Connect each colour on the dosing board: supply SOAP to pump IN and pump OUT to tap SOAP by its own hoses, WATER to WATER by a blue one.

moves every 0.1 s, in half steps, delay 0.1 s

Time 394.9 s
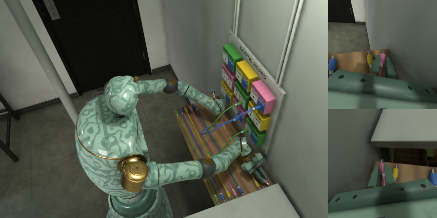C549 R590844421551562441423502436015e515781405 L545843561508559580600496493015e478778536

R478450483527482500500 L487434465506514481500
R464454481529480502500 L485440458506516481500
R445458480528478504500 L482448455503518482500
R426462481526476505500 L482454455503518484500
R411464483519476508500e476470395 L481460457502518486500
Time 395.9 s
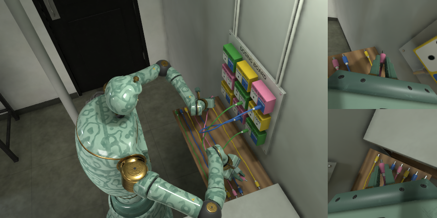C549 R554822415557581488451522416015e513764350 L536816539549550572587471461015e468763556

R399458525491486510500 L489466480497516497500
R405456533489486509500 L490466485497516497500
R409452542487486509500 L491464487495516496500
R413448548485486508500 L491464489495516496500e479472521
R418446553485486508500 L492464491495516496500
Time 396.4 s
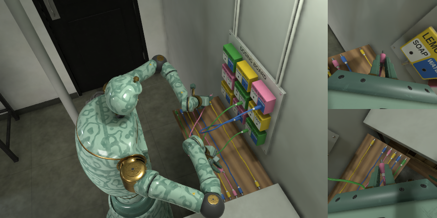C549 R529810423553584489462511408015e519752362 L534807535561551561579466449015e463757561

R421446556486486506500 L493464494494516498500
R426446560486486504500 L495462496496516499500
R429444565487486502500 L497460497496516499500
R434446570489484503500 L499460498494516498500
R437446573491482502500 L499460496494518498500
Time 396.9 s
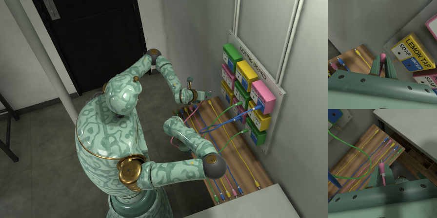C549 R511797438552584485473500404015e520733386 L532798533569552550571463440015e457752566

R444448579494478498500e469454593 L501458496494520498500
R452452586497476497500e469470585 L501454496494520498500
R471460594497476495500e474488576 L504454495494520498500
R489468601498474493500 L508450494492522498500
R514484602500474492500 L510454493492522498500
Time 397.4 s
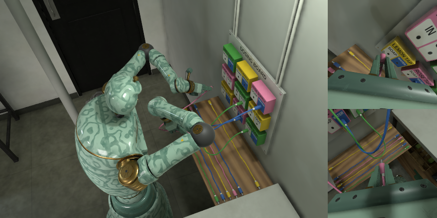C549 R498783463557582491494493400015e511722414 L533785532578553532558458430015e446746573

R536494600501472490500 L511452491494522498500
R557508590500474487500 L512456487494520498500
R575518578500476485500e520596518 L513460483494520498500
R588528563498478485500e521608508 L514466479495518496500
R594534548497480482500e518596495 L514470475497518497500
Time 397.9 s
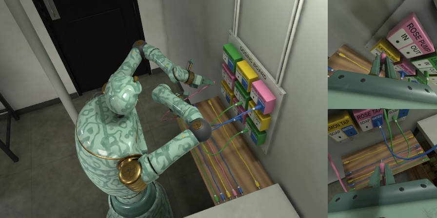C549 R511784487565576503516491402015e514742423 L537774529584553514543453423014e441743575

R597536532497482482500e515584486 L513478470497516497500
R602540523494482484500e512584479 L514480465497516497500
R604542516492484483500 L516484459499514498500
R602540509490486483500e503564482 L516490459499512498500
R590532507492488485500e501542488 L517494463499510496500
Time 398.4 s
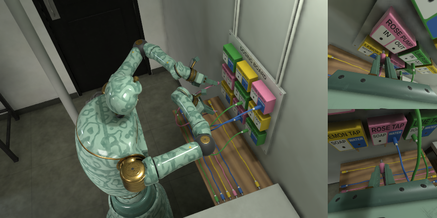C549 R538795494574567508528481406015e516761419 L541769520586551501530450419014e445742573

R573524507493492490500 L520496473501508496500
R548514506496496493500 L519496485
R526506503 L513498498
R510500501 L506498502
L500498500498500499500
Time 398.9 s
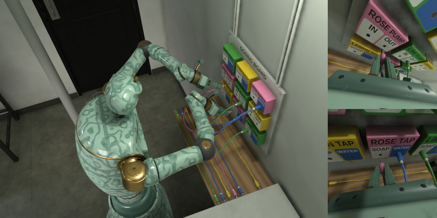C549 R552799496578562509531474409015e515764419 L546768515587550497526450417014e448742571

hold
hold
hold
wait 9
R501496502501500498500 L502496501499500502500
R505492504 L508492502499498502500
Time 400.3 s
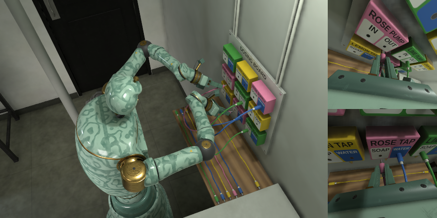C549 R552799496578562509531474409015e515764419 L546768515587550496526449418014e448742571

R509494505501500498500 L512494503499498502500
R513496506 L515498504
R517498505 L519500506e508494494
R517498505 L519500506
R512498503 L512498503
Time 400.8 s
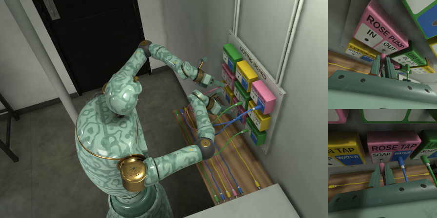C549 R555798498579561509531474408015e515763420 L550767517586551497527449418015e450741570

hold
hold
hold
hold
hold
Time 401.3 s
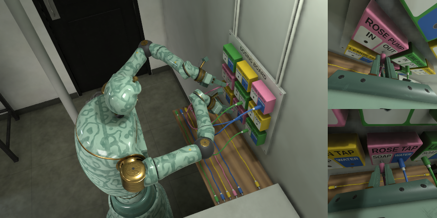C549 R556798498578562509531474408015e515763420 L550767517586551497527450418014e451740569

R512500503 L513500504
R521500506 L521500506
R525502507 L527500508
R529502508 L531502509
R529502508503498497500 L529502508
R519502506 L519502506
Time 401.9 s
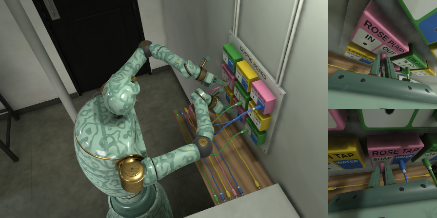C549 R559798499578562508530474408015e514762422 L553767518585552496527450418015e452740568

R506500502 L508500502
R494500498 L498498499
R492500498 L496498499
hold
L498498499
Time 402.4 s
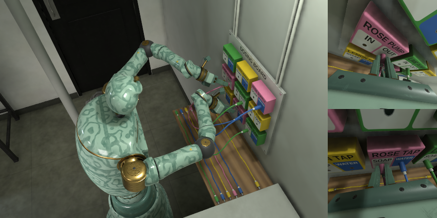C549 R559798499579561510531475408014e515763420 L553767518586551496527449418014e452740569

hold
hold
hold
L494498498
hold
hold
